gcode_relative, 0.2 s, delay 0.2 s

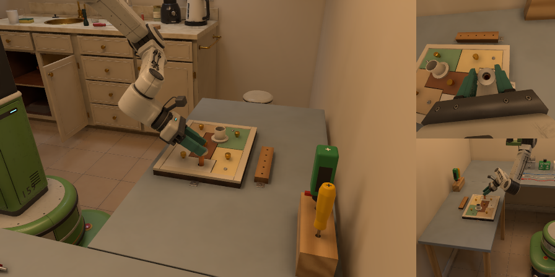R 682 -5 88, 75 20 -63, 26 -97 0, 41. Base. Camera 918 -780 560, -23 84 -48, 96 26 0

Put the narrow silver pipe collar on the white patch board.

G91 G1 X1.1 Y0.4 Z-4.9 A0.0 B0.0 C0.0 S30.8
